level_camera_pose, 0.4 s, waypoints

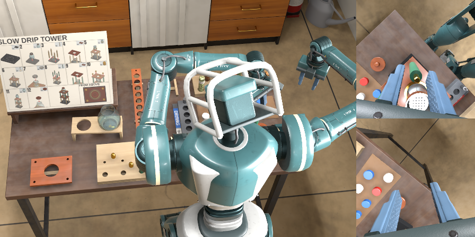R 545 1488 1254, 0 100 -1, 88 0 -47, 44. L 328 1417 1068, 20 95 -23, -75 0 -66, 33. Base. Camera 1708, 2 81 59, 100 -3 0
R636872564500600499588500453044 L582854517520595477425500434033 B500500500

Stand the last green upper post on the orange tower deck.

L576838516518595476421500439045
